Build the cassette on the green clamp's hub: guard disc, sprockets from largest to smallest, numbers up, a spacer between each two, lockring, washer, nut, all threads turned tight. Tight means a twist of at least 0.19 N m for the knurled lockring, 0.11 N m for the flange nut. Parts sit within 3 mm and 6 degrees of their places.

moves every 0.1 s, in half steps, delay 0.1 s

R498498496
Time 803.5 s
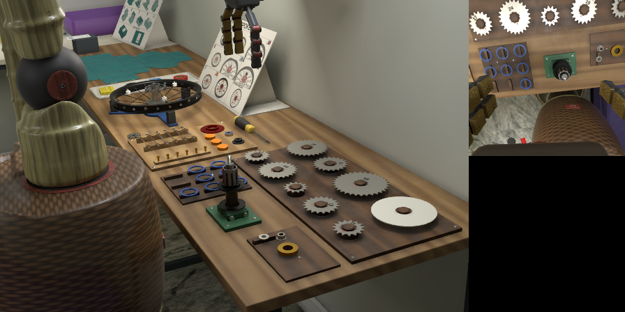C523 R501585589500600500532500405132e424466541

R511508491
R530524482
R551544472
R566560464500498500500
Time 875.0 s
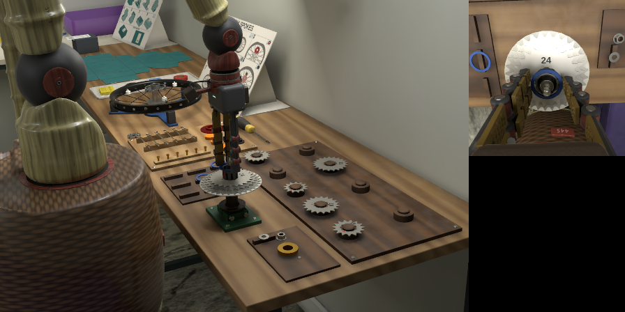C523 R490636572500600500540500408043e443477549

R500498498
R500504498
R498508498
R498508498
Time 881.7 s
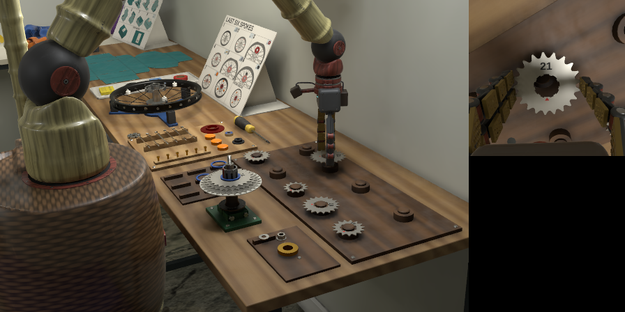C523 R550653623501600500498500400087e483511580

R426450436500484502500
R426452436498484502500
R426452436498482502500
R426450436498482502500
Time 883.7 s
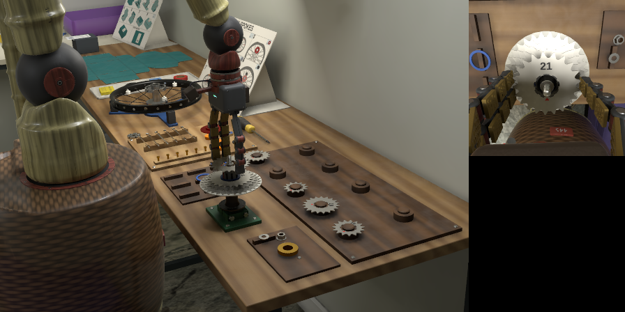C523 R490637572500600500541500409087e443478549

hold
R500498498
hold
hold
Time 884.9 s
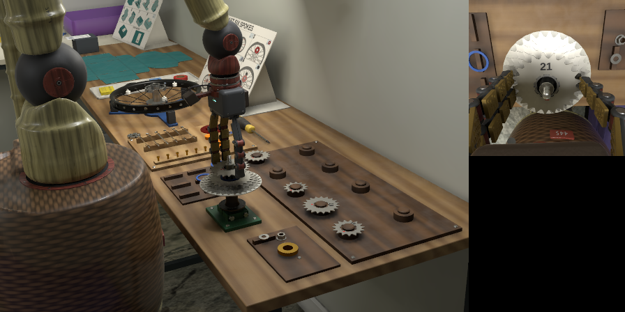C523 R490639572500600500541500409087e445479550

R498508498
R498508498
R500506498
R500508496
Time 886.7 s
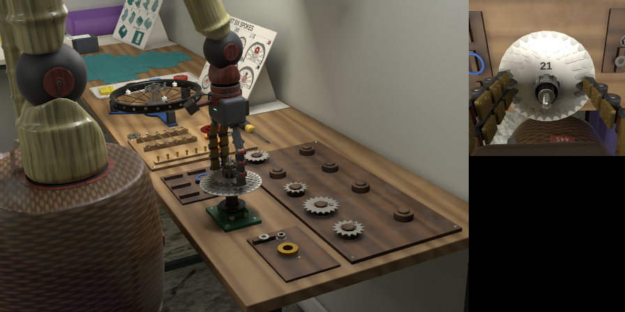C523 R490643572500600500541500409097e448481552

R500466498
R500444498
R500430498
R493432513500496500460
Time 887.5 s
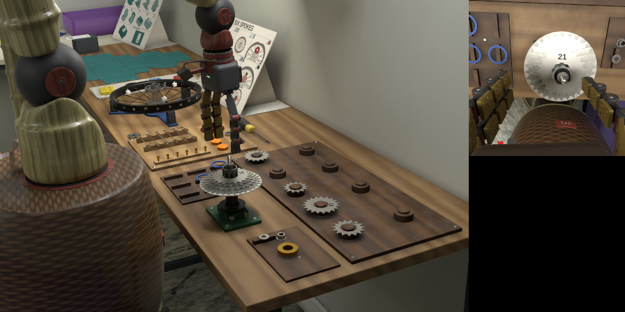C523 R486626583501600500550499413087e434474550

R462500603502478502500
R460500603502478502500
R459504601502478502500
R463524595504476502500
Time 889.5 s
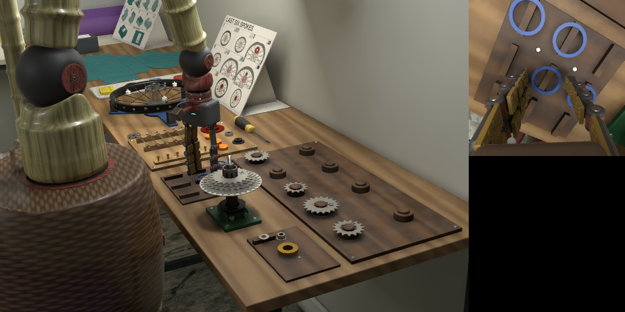C523 R473661621500600500580500441051e449497587

R498512496
hold
hold
hold
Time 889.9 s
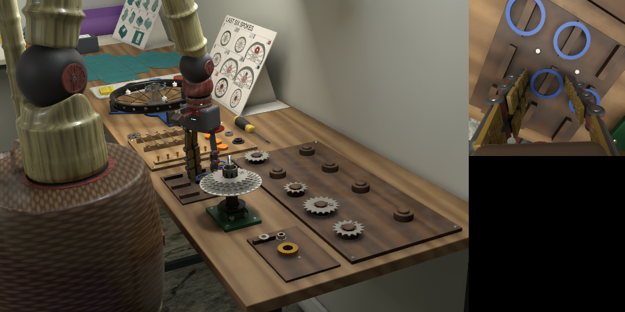C523 R473664620500600500581500441051e449499588

R500496498500500500487
hold
hold
R498498498
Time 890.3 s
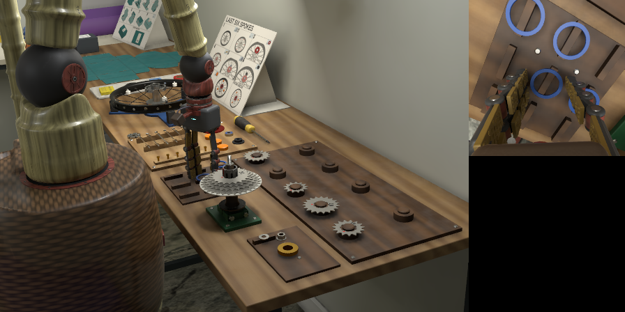C523 R473664620500600500581500441051e449499588

hold
hold
hold
hold
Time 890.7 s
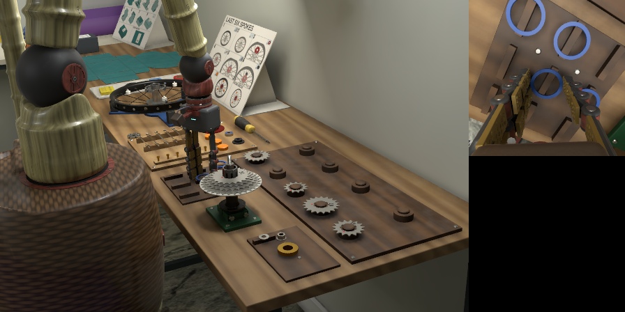C523 R473664620500600500581500441043e449499588

R500490498502500500494
R500478498
R501460492500502500500
R506442479500510500500
R512430462500516500500
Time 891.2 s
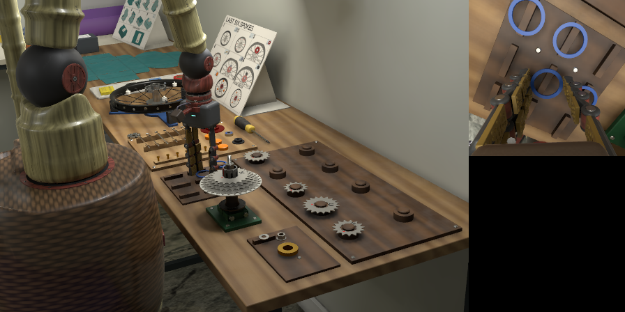C523 R473658620500600500580500440043e447493583

R518426446500520500500
R522426433498524500500
R524428431498524500500
R524428431498524500500
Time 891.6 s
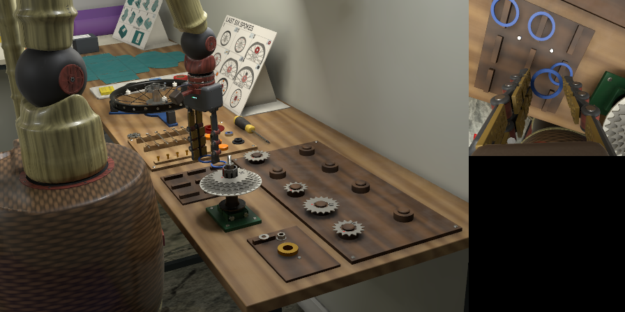C523 R476645610500600501571501430043e444485571

R524430431496524500500
R526432429496524500500
R527436424498522500500
R529448416498522500500
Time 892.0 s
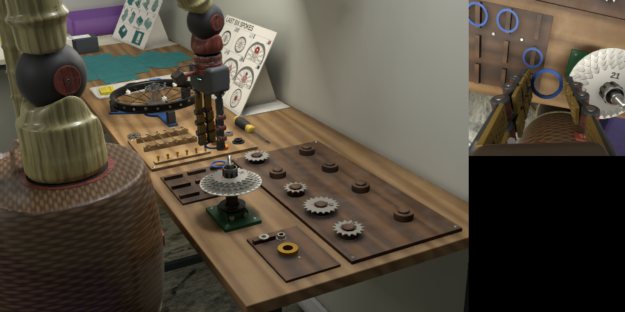C523 R482631596500600501558501419043e437477556

R530464410498524498500
R530488414496522498500
R526512427496516500500
R518534450498510500500
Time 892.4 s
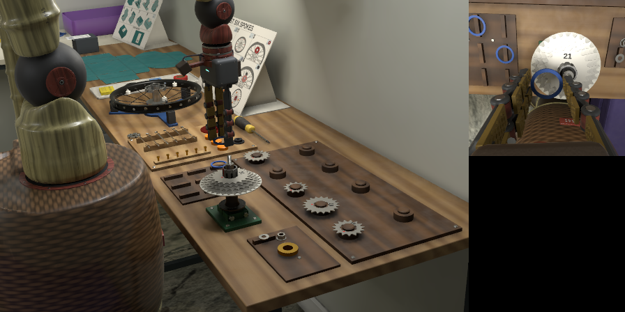C523 R488624578500600501544501410043e433473546

R509546475498504498500
R499546492
R498534498
R498518498
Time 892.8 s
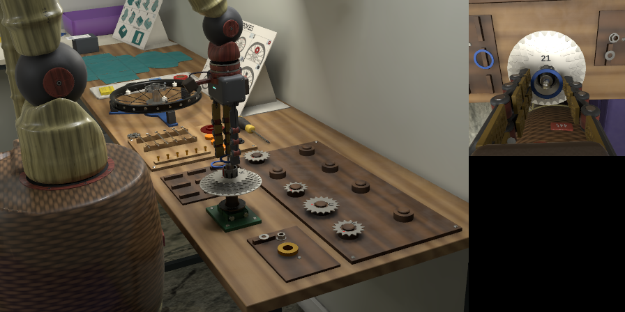C523 R490634572500600500540500409043e441477548

R498506496
hold
hold
hold
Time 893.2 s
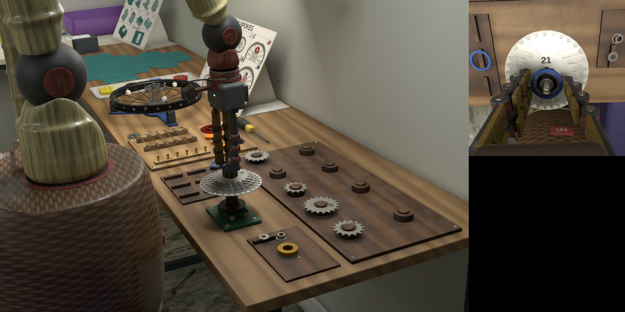C523 R490635572500600500540500409043e442477548

R500500498
R498504498
R498506498
hold
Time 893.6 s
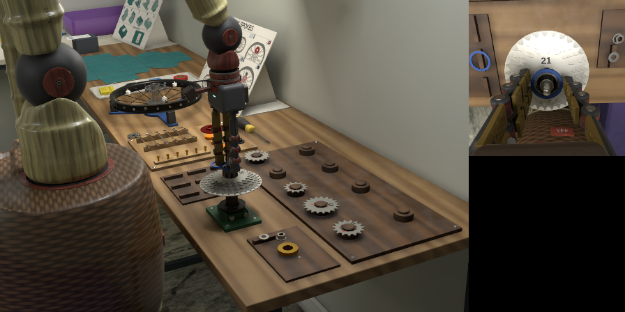C523 R490637572500600500540500409043e443478549

R500500498
hold
R498500498
R498504498e513502509
R500508498e517506508
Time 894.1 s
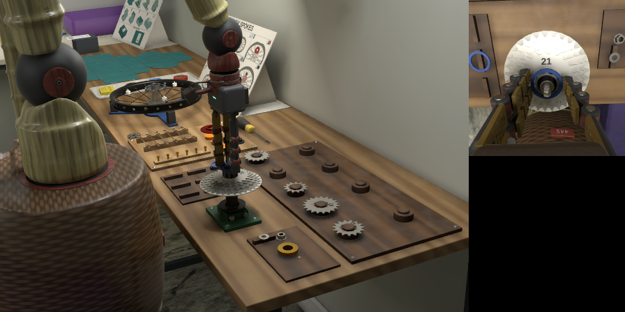C523 R490637572500600500540500409043e443478549

R500510498e517508508
R498510498e513508507
R498508498e511508507
R500508498e513508507
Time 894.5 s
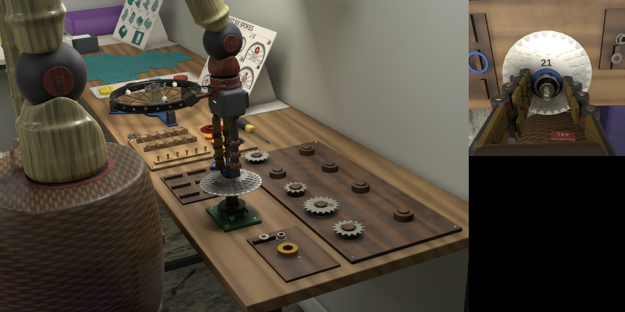C523 R490640572500600500540500409043e446479551

Re511506505
R500500498
hold
hold
R498498498500500500510
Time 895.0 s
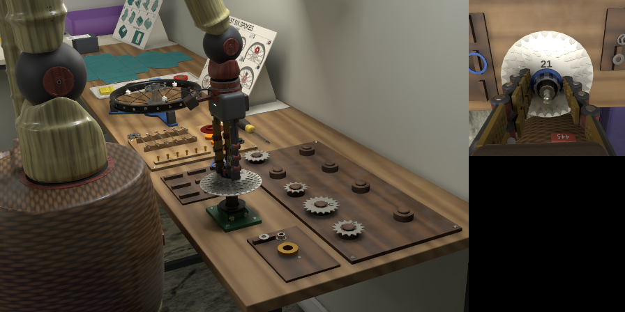C523 R490641572500600500540500409043e447480551

hold
hold
hold
hold
R500498496
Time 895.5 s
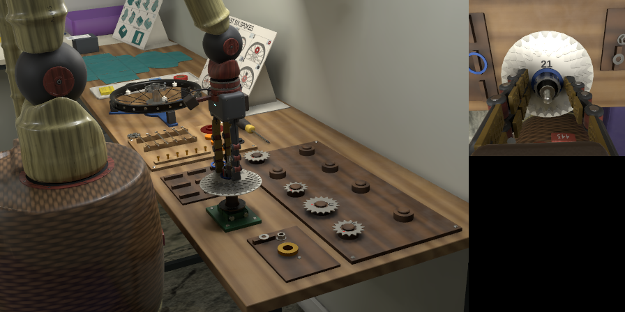C523 R490641572500600500540500409053e447480551

R500490496
R500470496
R500448498
R498434498
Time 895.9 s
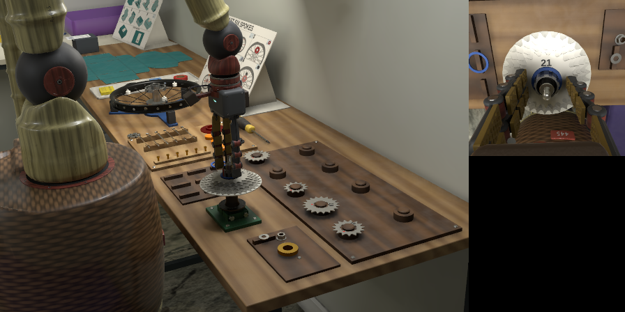C523 R490636572500600500540500409053e443477549

R512434497500504500537
R548444494500514500500
R584464494500524502500
R604490492500528502500
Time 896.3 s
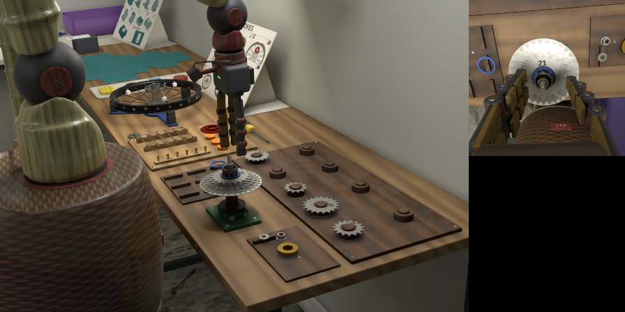C523 R499624572500600500532500405054e440474546

R606514492500528500500
R600534491500528498500
R589548490500528498500
R581564491500528498500
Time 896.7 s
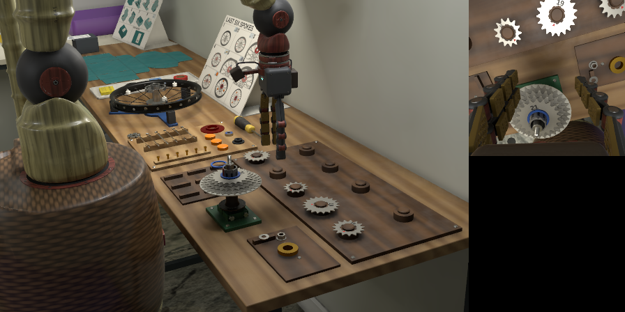C523 R520631570499600500512501401086e458481549

R577574491500528498500
R574580493500526498500
R566580494500524496500
R550576494500520496500
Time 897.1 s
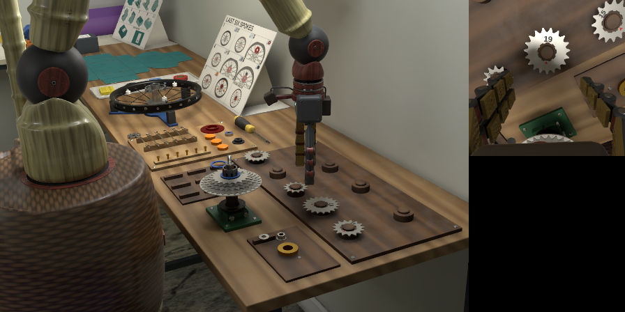C523 R535645569498600500494500400090e473491552

R530566495500514496500
R512546497
R502528498
hold
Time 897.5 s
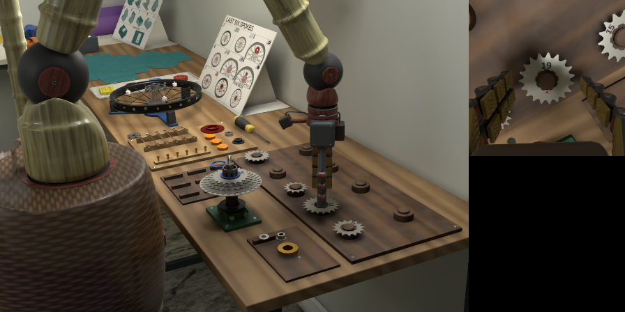C523 R541658569500600500486500401090e484503554

hold
hold
hold
R498506498
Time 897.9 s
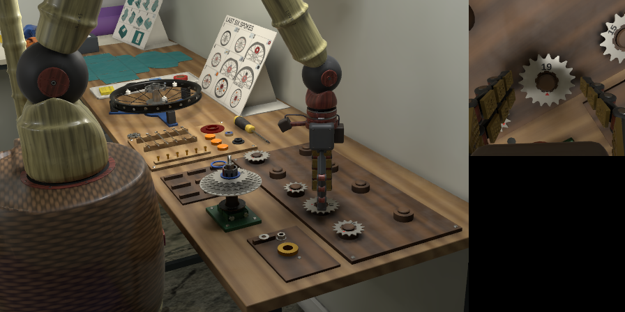C523 R541658569500600500486500401090e484503554

R496516498
R496518498
R498512498
R498504498
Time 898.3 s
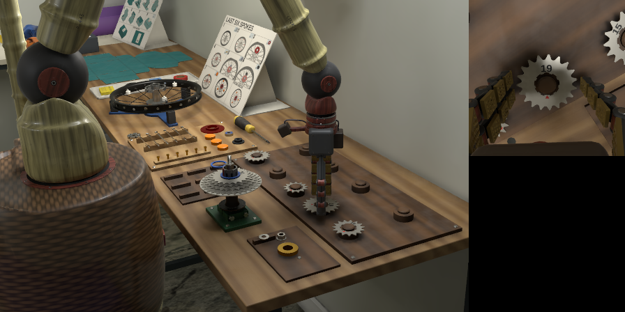C523 R541662569500600500486500401090e486505554

R498500498
hold
R500496498500500500484
hold
hold
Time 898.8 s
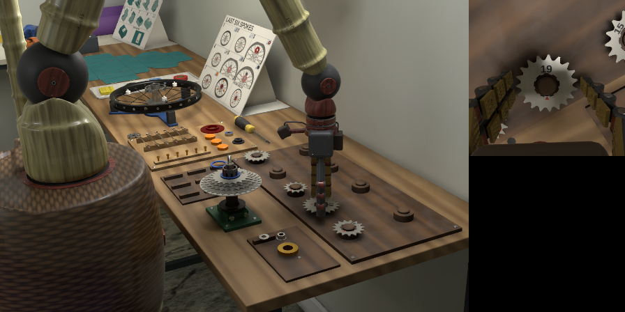C523 R541662569500600500486500401090e486506554

hold
hold
hold
hold
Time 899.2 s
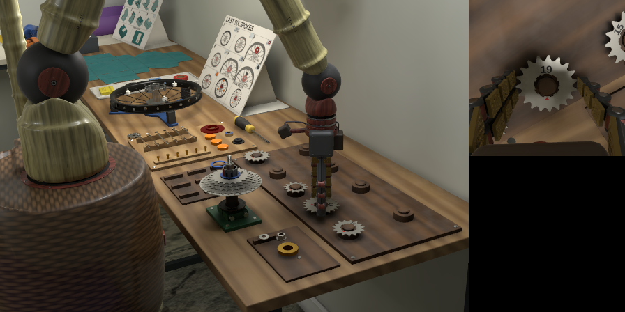C523 R541662569500600500486500401080e486505554

hold
R498496498500500500494
R498484498
R498468498500498500500
R488446499500492500500
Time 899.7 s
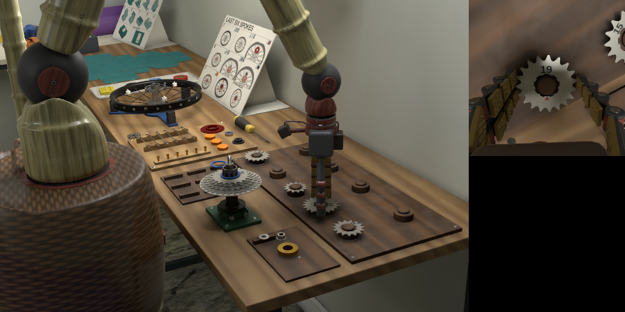C523 R541661569500600500486500401079e485503554

R470434499500484500500
R454424501500480500500
R438422503500476502500
R434424504500476502500
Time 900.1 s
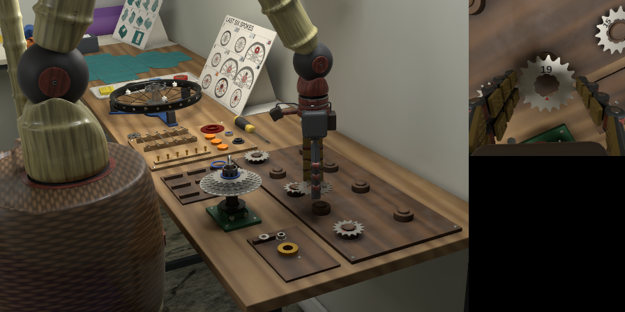C523 R534647569501600500498500400079e473492552

R434424504500476502500
R432426504500476502500
R428430504500476502500
R420442503500474502500
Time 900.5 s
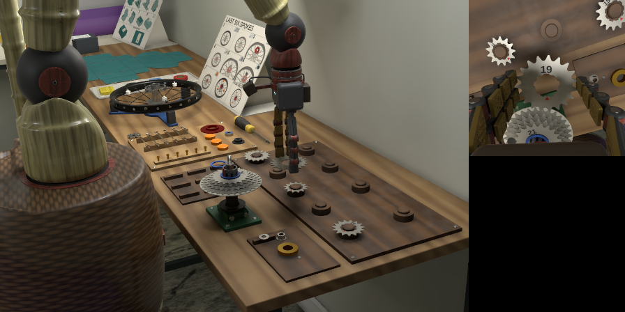C523 R521634570501600500514500401079e460483550

R412452504500474502500
R406470505500476502500
R406488505500476502500
R418510503500482504500
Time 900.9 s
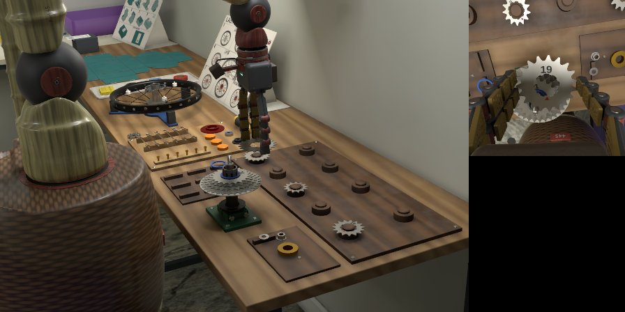C523 R501624572501600500533500406079e439474546

R438528501500488504500
R466544500500494502500
R486550498
R498540498
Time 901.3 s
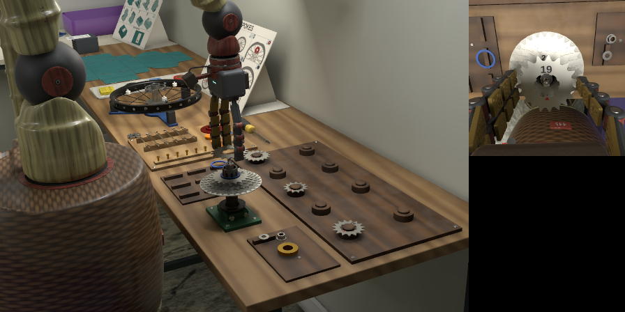C523 R490630572500600500541500409079e439475547

R498524496
R498508496
R496500496
hold
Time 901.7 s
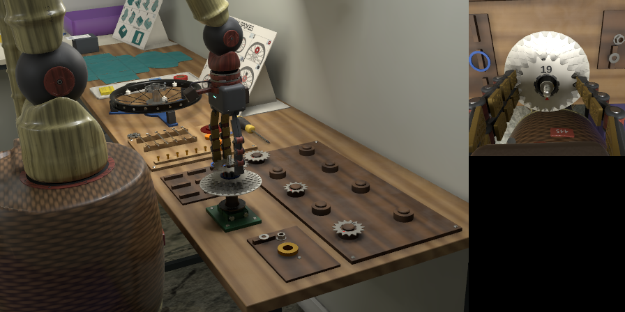C523 R490637572500600500541500409079e443478549

hold
R500498498
R500502498
R500506496
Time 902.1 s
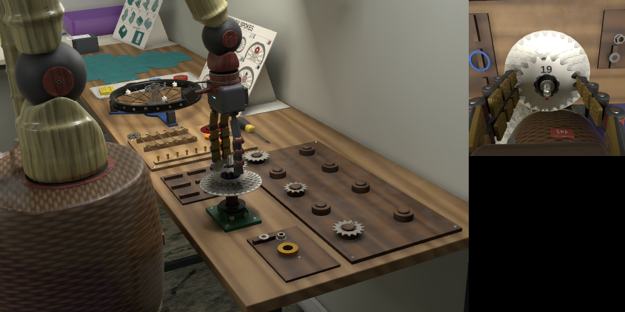C523 R490637572500600500541500409079e444478549

hold
R500500498
hold
hold
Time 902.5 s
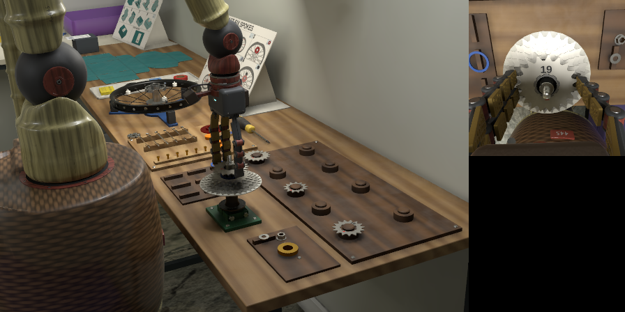C523 R490638572500600500541500409079e445478550

R498502498
R498506498
R500510498
R500508498
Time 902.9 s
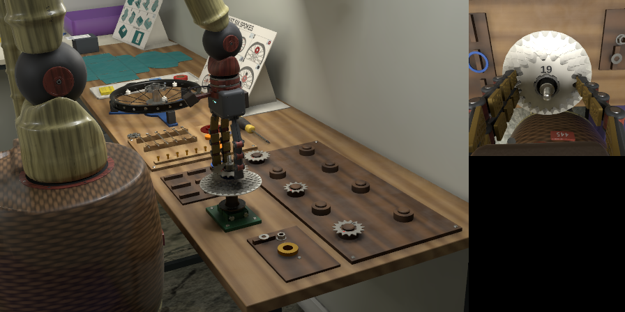C523 R490639572500600500541500409079e445479550

R500508498
R498508498
hold
hold
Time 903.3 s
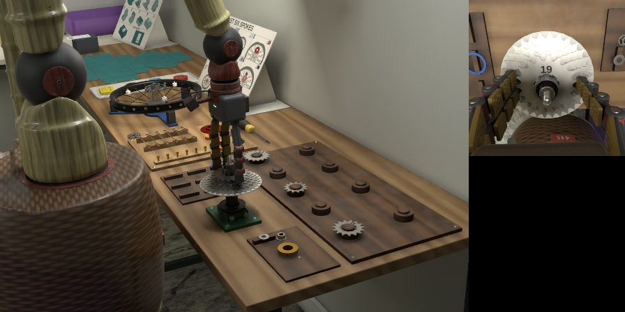C523 R490642572500600500541500409079e447480551

hold
R500498498500500500510
hold
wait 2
R498498496
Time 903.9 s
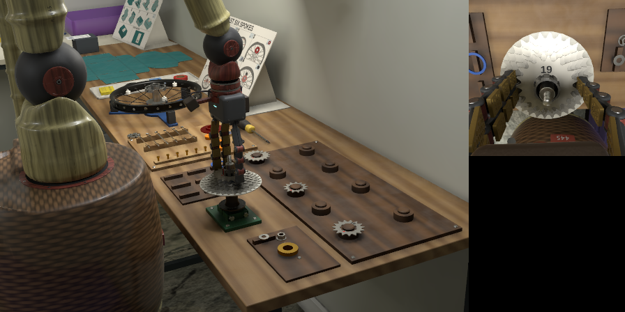C523 R490642572500600500541500409087e448480551

hold
R498494496
R498476498
R500456498
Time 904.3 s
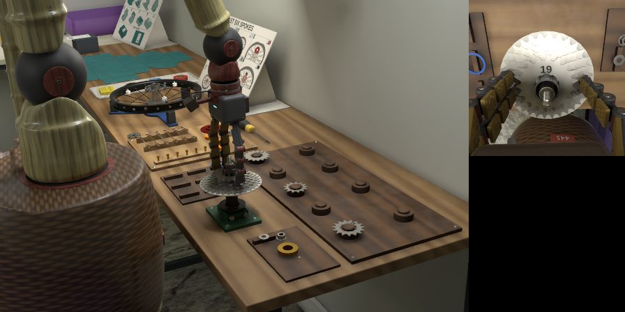C523 R490642572500600500541500409089e447480551

R500438498
R496434502500500500461
R488442532
R479456565
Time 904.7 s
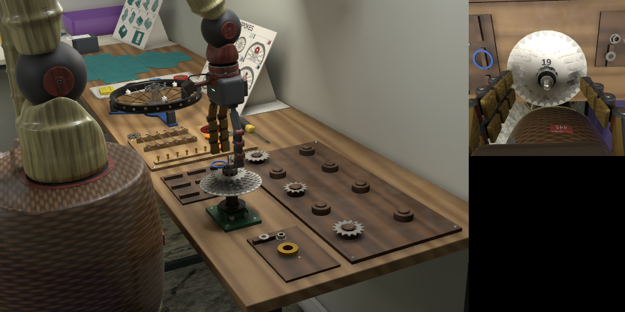C523 R490629573501600500541500409089e436474547

R472476588
R467492596
R465508597
R466520592
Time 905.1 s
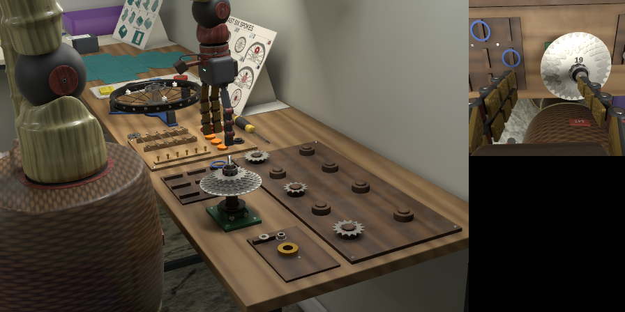C523 R485625589501600499541498409080e434474551

R470550574
R480576553
R489594525
R495600507
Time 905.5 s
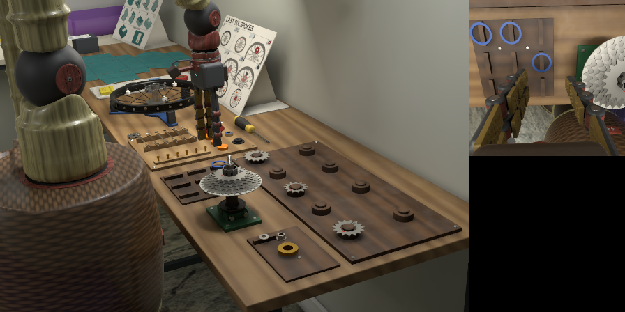C523 R479637606500600499541499409050e442482567

R496594496
R497580494
R497558494
R498536496
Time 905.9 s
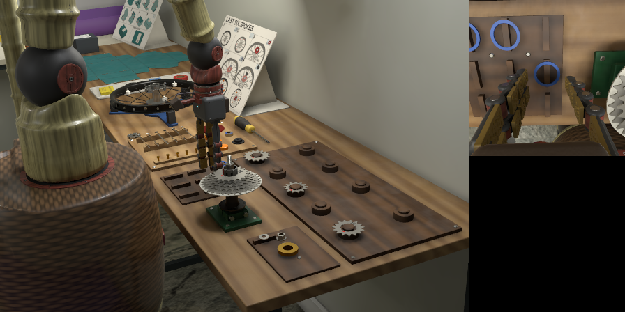C523 R479656606500600499541499409050e451492577

R498516496502502500500
hold
R498498498
hold
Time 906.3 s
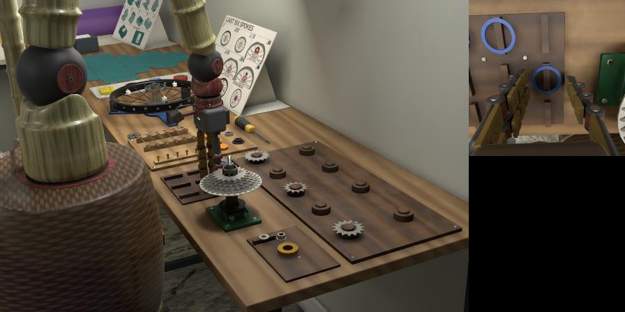C523 R479659606500600500540500408050e452494578

hold
hold
R500506496
R500514496
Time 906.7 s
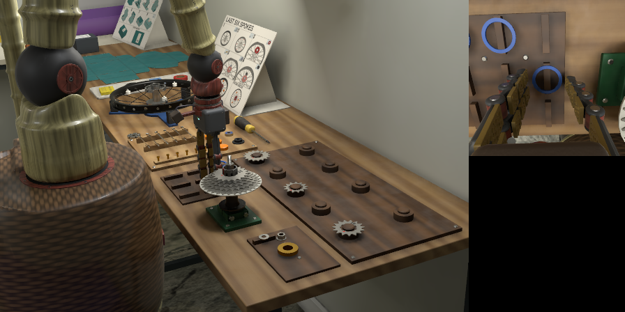C523 R479660606500600500540500408050e452494578

R500518498
R500514500
R498506498
hold
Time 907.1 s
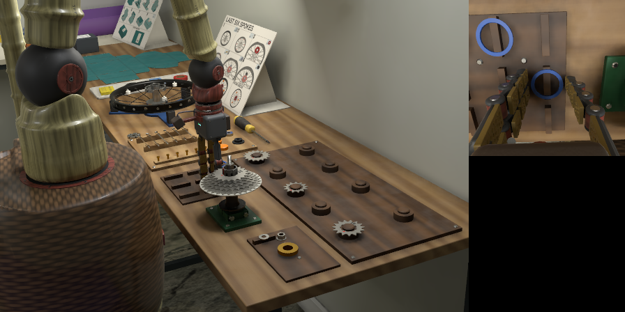C523 R479664606500600500540500408050e454497580

hold
R498498496500500500488
hold
R500498498
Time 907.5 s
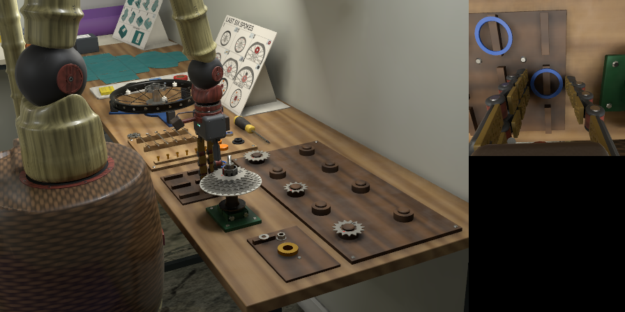C523 R479664606500600500540500408050e454497580

hold
hold
hold
hold
